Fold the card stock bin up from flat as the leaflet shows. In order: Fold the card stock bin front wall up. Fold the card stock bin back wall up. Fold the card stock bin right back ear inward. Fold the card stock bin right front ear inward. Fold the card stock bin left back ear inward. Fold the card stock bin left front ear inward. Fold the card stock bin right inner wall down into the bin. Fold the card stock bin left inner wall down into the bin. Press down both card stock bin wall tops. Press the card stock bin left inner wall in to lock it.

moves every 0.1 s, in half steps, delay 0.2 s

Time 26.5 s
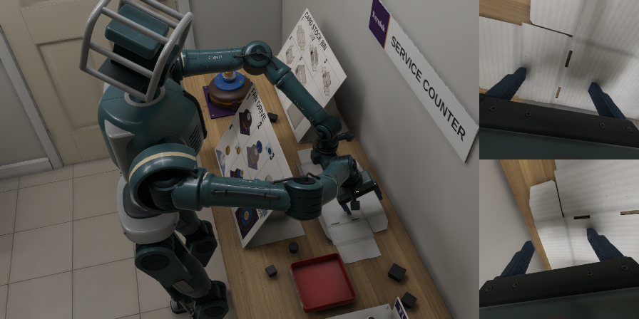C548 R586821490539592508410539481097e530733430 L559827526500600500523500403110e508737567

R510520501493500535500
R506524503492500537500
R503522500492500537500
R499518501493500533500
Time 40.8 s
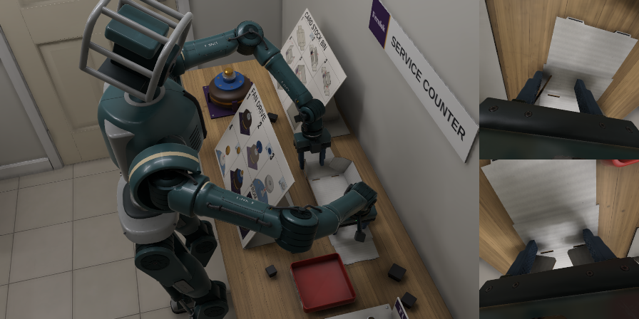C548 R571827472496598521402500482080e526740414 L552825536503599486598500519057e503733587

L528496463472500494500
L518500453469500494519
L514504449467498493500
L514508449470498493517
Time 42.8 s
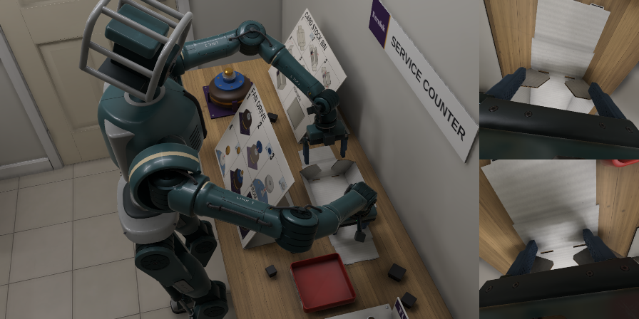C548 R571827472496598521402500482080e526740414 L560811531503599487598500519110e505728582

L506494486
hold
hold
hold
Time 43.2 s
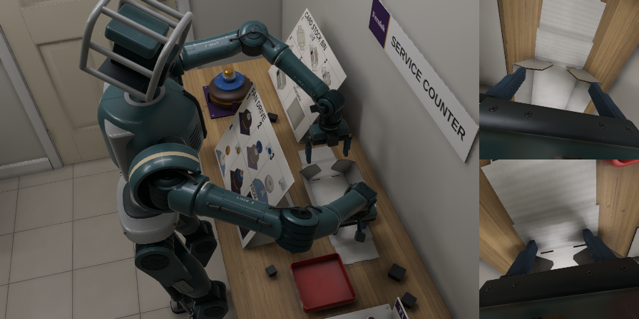C548 R571827472496598521402500482080e526740414 L561806526502600494598500519110e507725575

R499508493499498499460 L501518499501500501500
R501494484496496499460 L501532499
R507478465492494497460 L501534499503500500500
R510460450487490496460 L500526500
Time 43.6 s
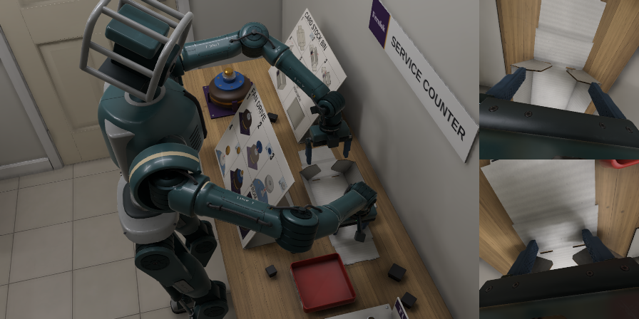C548 R571827471496598519402500481072e526740414 L561808526501600494598500519110e507726575

R511460441480486494460 L499518501
R514470438477484494460 L499518501500500503481
R514482449482488496460 L499518499
R510488467489484497500 L497520497500500503462
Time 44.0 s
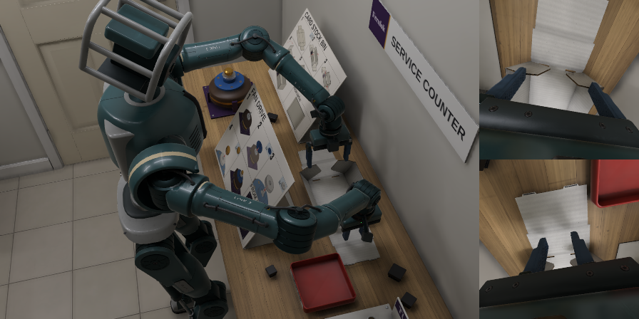C548 R573819460498600508404500473036e524734410 L562811526502600495598499520110e507728573

R504494484493450499500 L496522496
R503500494497414500500 L497524494500502503461
R503502500500396500500 L497526494
R503502500500392500500 L497528494
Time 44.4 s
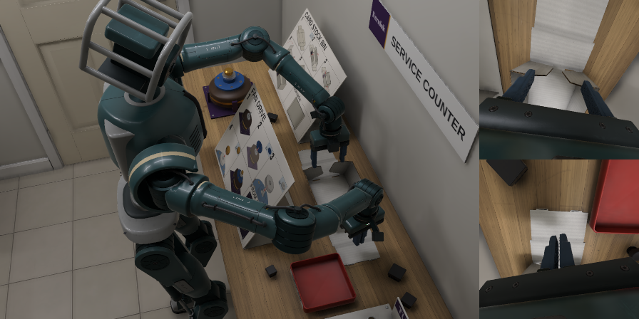C548 R574817454500600500421500439000e523732408 L562811526503600495598498520072e507729573

R501504501499392501500e501500501 L497528494
R501504499499400501500 L497528497
R506506489499432501500 L499528499
R508512475499466501500
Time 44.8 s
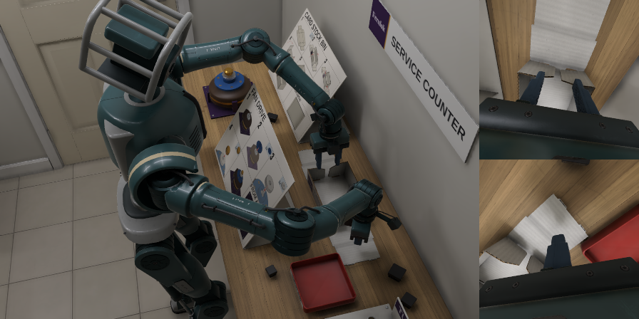C548 R574817454501600500479500402000e523733408 L562812525503600495598498519050e508729572

R513516459499478501500
R514520446499476501500
R511518452497478500500
R510514467497484500500
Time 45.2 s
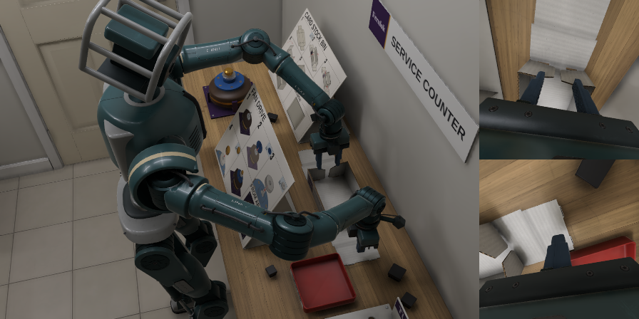C548 R575819447500600499509499400000e522734406 L562813524503600495598498519050e508730572

R507508484
hold
hold
R507520499501500501500
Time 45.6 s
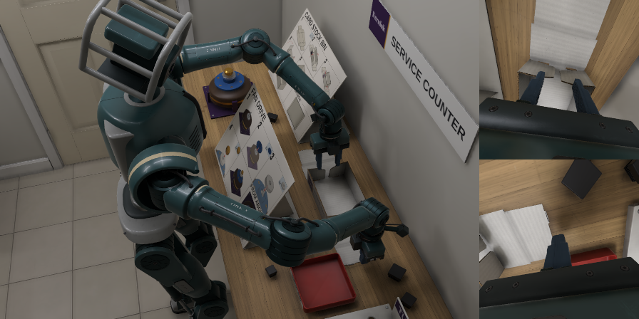C548 R576821441501600498519498402000e520735403 L562813524503600495598498519050e508730572

R508538497504500501500
R506540500
R504530504
R501518513
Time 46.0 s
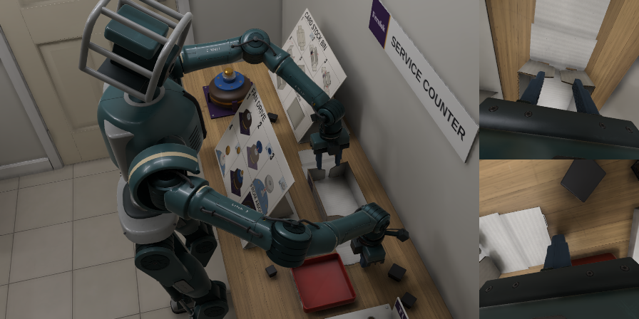C548 R577826440500600500518500402000e521738404 L562813524503600495598498519050e508730572

R499508521
R499504521
hold
R500494511
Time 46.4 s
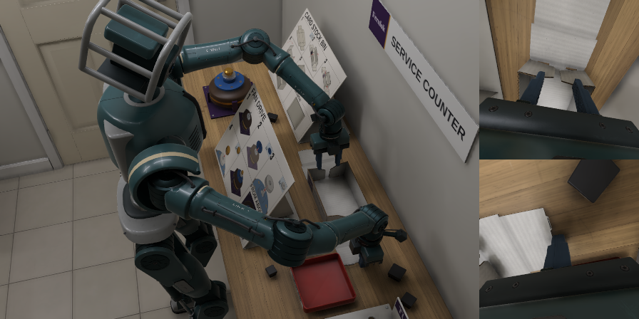C548 R577828442501600499518499402000e522739406 L562813524503600495598498519050e508730572

R500482511
R501470513
R500462517e499472496
R500452523508500503500
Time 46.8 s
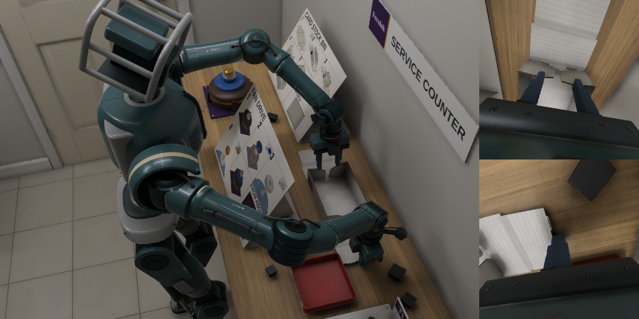C548 R577825443500600499518499402000e521738405 L562813524503600495598498519050e508730572

R499446527513500504500
R499446533511500503500
R497448537507500501500
R497458537506500500500
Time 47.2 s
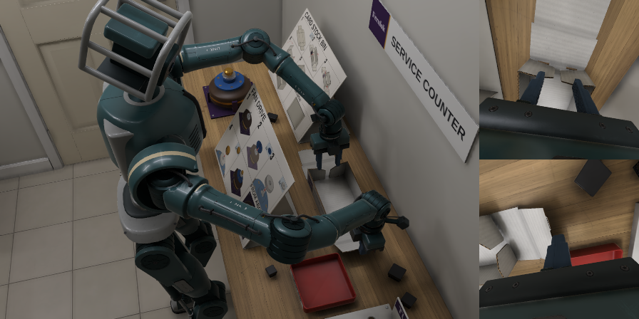C548 R576814446499600504518504402000e521733404 L562813524503600494598498519050e508729572

R499474527503500500500
R506500494497500500500
R511526460493500499500
R514552446493500499500
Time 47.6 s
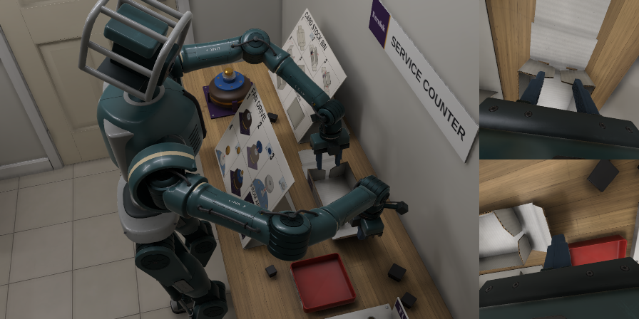C548 R575807452499600506519506402000e521730403 L562813524503600494598498520050e508730572

R514566449493500499500
R510570467494500500500
R506564486
R504540496
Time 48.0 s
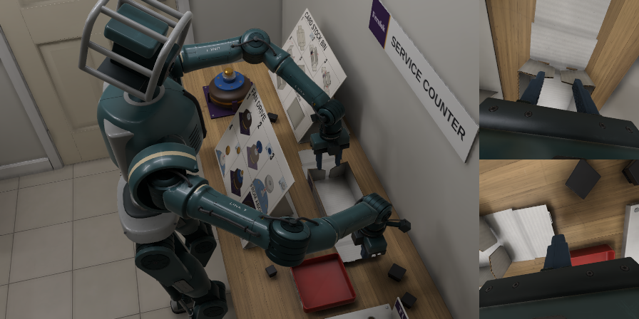C548 R577820441500600500519500402000e520735403 L562813524503600494598498519050e508729572

hold
hold
hold
R503514503
R501526507
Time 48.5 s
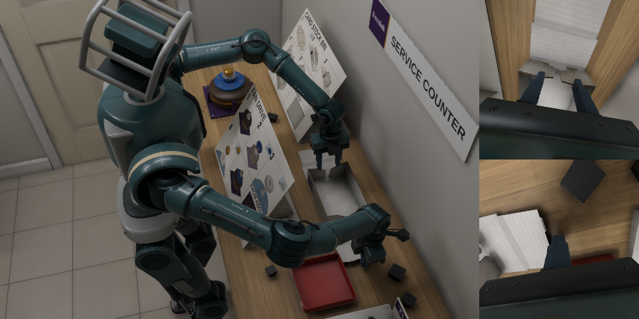C548 R577824440500600500519500402000e521738404 L562813524503600494598498519050e508729572

R500520514
R499506521
R499492518
R501482513
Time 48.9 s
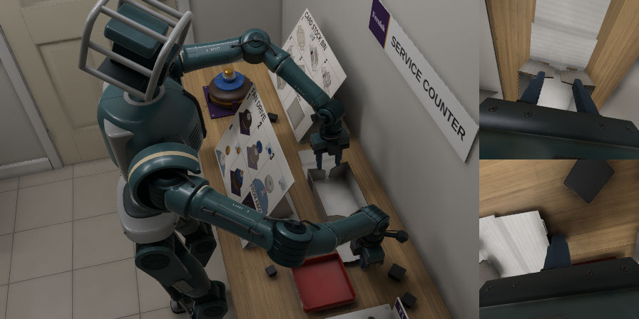C548 R577827442500600500519500402000e521739405 L562813524503600494598498519050e508729572

R500472517e501480499
R499462521503500500500e500472497
R497456528508500503500
R497456534516500504512
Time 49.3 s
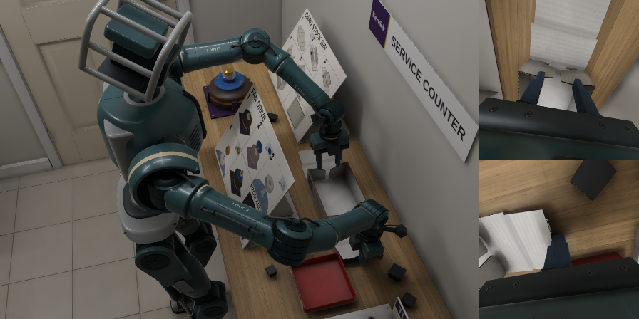C548 R577823444500600499519499402000e522737405 L562813524503600495598498519049e508730572

R497458531518500504500
R497458531518500504526
R496460535521500504500
R496464538520500503524
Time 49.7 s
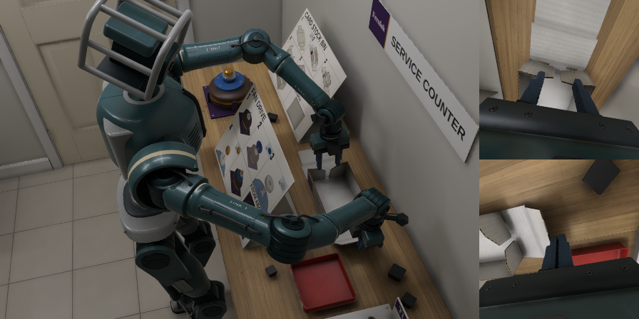C548 R575813449498600508519508402007e520733403 L562813524503600494598498519050e508729571

R496470544516500504500
R495476551513500504520
R493486555508500503500
R493498558504500501520
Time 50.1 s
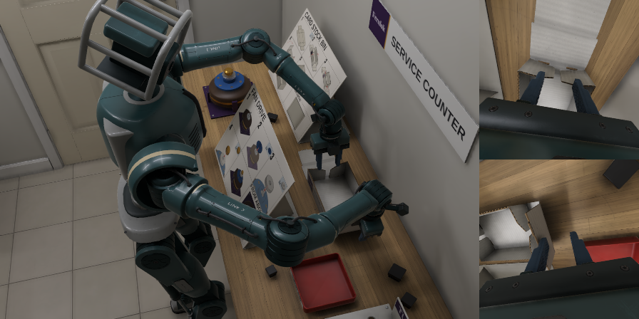C548 R574805457496598521518522404039e519731401 L562813524503600494598498519050e508729571

R493514555503500500500
R493528550504500501508
R495538542504500501500
R495540540504500501487e511514523
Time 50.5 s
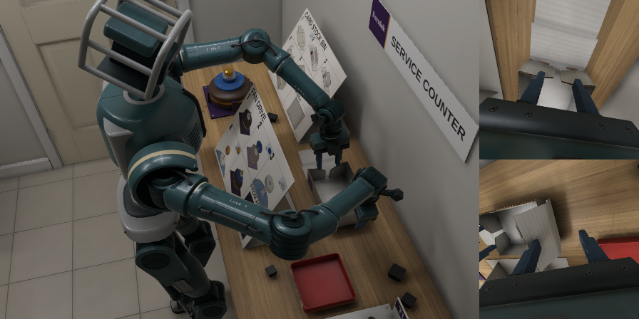C548 R572803469495596526518526405068e522732405 L562813524503600494598498519050e508729571

R496532535504500501500
R497524531501500501479
R499518524
R501516518497500500500
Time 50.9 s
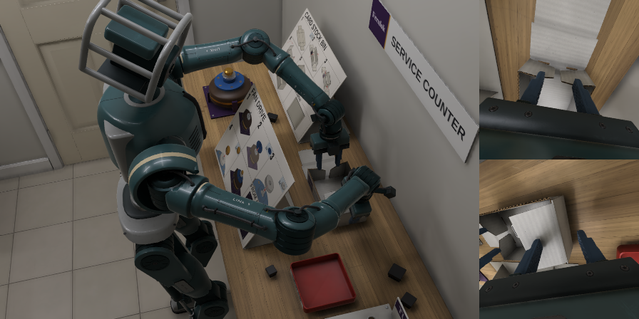C548 R570810478495595530518530406057e524735410 L562813524503600494598498519049e508730572

R501512510
hold
hold
R503518500490500499500
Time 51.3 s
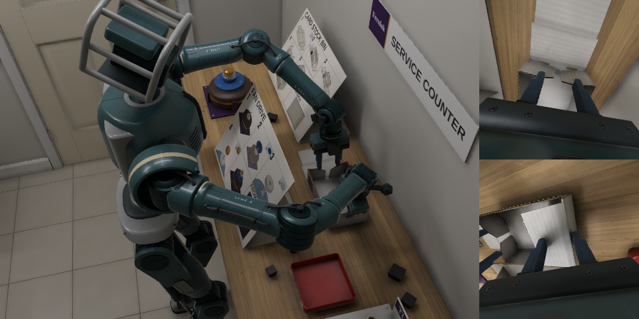C548 R569812482495596529518529406045e526736413 L562813524503600494598498519050e508730572

R504532499482500496494
R504538496476500496500
R506536494476500496489
R504538493479500496500
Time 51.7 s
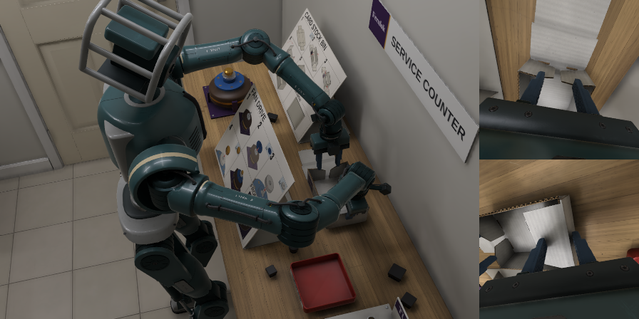C548 R569815482496597522518523404043e527736416 L562813524503600494598498519050e508730572

R504540496483500497490
R504528493484500499500
R503512494487500499490
R504504493493500499490
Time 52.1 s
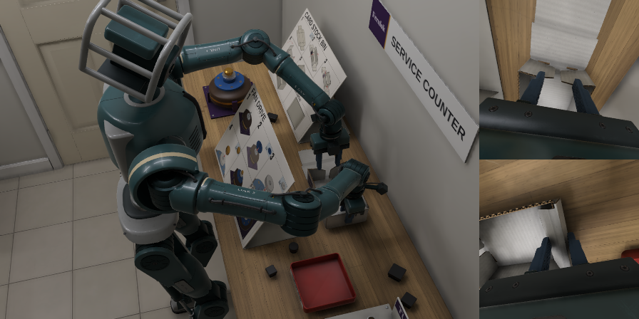C548 R570822480499600506518506402026e529736423 L562813524503600494598499519049e508730572

R506502489496500499490
R504500487
R504500487494500500490
R506500489494500500490
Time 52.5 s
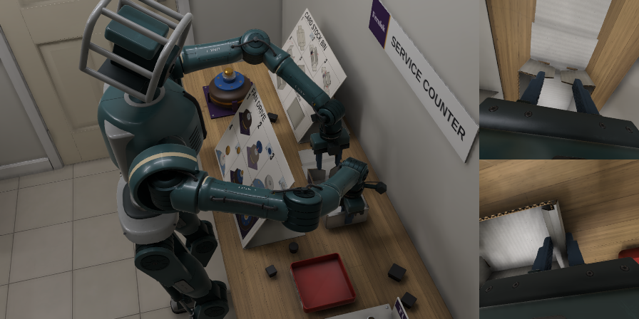C548 R570822479500600502519502402022e529736424 L562813524503600494598499519049e508730572

R506502489494500500490
hold
R504502493
hold
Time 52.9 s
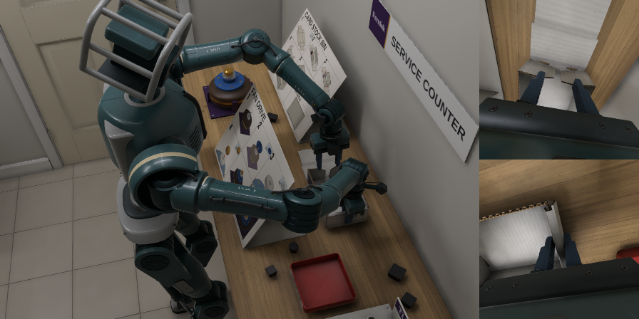C548 R570822478500600502519502402017e529736424 L562813524503600494598499519050e508730572

R504498493497500500494
R503492494497500500494
hold
hold
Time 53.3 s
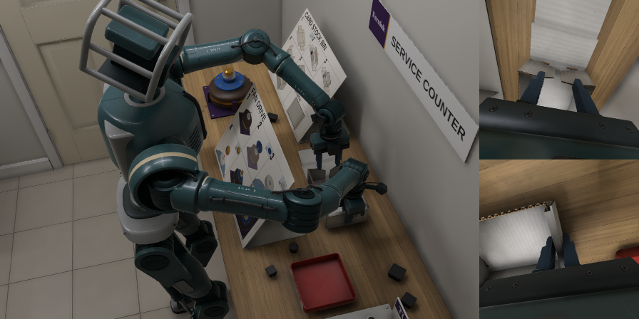C548 R570822478500600501519501402013e529736424 L562813524503600494598499519050e508730572

hold
R504498499
hold
R504508499
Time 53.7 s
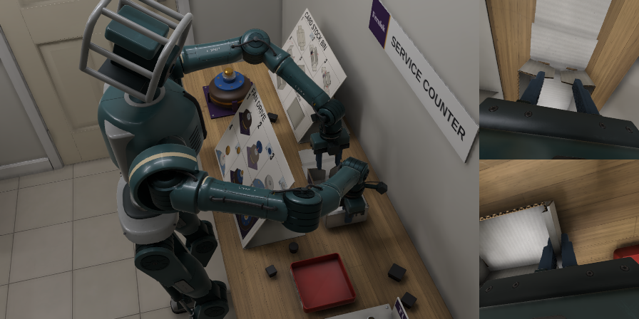C548 R570821478500600500519500402009e529735424 L562813524503600494598499519050e508730572

R503520500 L497526503501500504460
R503526503 L496516507501500504460
R503528503 L497500508501502504460
R501522501 L494484506501508501463
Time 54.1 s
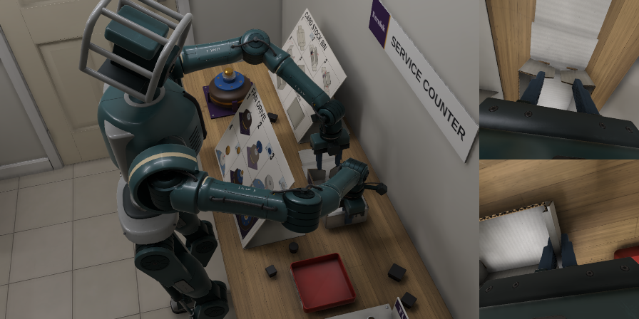C548 R570822477500600500519500402010e529736424 L562813524502600494598499519044e508730572

L493466501503514500500
L490470499506522500500
L489482494507528501500
R499506499 L489492494504524501500e503488492
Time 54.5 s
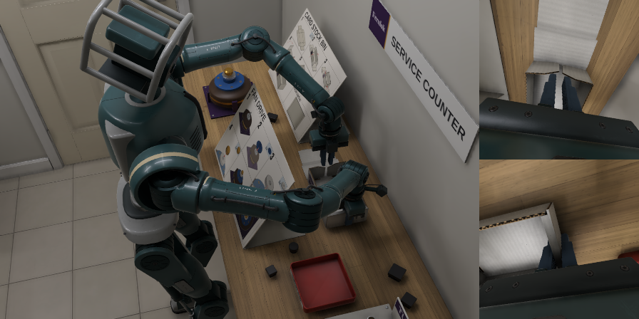C548 R571825478500600500519500402010e529737425 L561810525501600496599500513008e507728573

R499504496 L493496496503520500500
R496504479 L497498497503542500500
R493504456 L499500499501572501500
R490504434 L500500500500590500500
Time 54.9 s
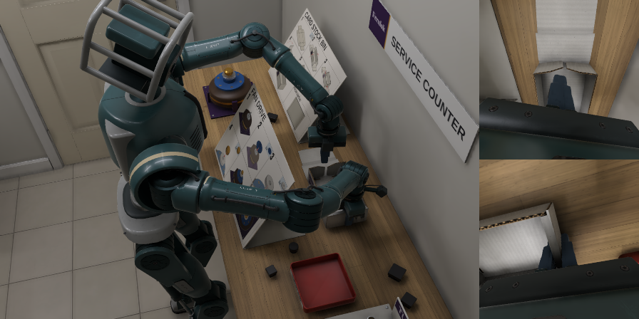C548 R571825478500600500519500402010e529737425 L559807524500600499600500495000e507725572

R487504417e480488438 L501502501499594499500
R487504425 L500502500499596499500
R491504446 L500502500500594500500
R496504470494500500500 L496506507500568500500
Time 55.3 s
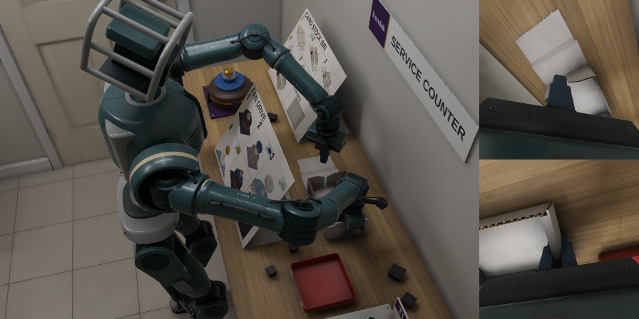C548 R569825465500600500519500402010e526735414 L558806524500600500579500438000e507727573

R497506489490500499500 L492512520500536500500
R499508499 L483522540500522500500e492498531
L476532552500526500500
R500508500497500500500 L476538558500526500500
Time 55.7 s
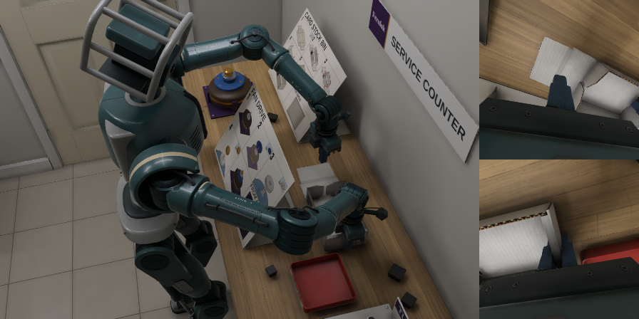C548 R567825458501600497518497402010e524734410 L557808526500600500539500408000e507728576

L478546560501520501500
L483542548501512501500
L492534534503506500500
L496520518
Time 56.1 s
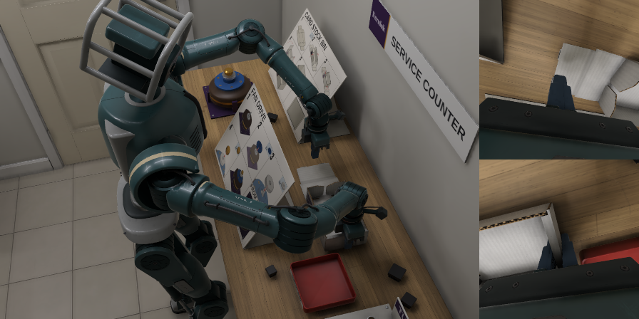C548 R567825458501600496518496402011e524734410 L552816538500600500522500402000e503730586

hold
L501502501
hold
R500506500499500501500
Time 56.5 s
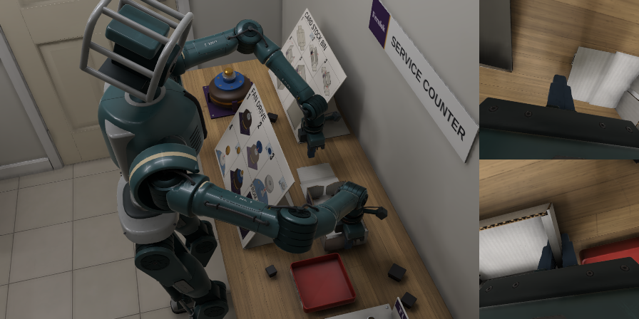C548 R567825458501600496518496402011e524734410 L551820543500600502519501402000e502732589

R499508499506500503500 L504510499499500501500
R499508499516500504500 L506522497497500500500
R500506497514500503500 L506530494
R500506497 L503532492
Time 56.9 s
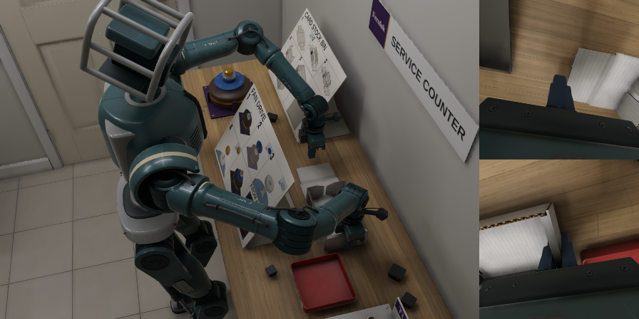C548 R567825458500600501518500402010e524735409 L551822543500600501519501402000e502733588

L504522484
L504506479
R499506499494500500500 L504494482
R499506499490500499500 L503486489
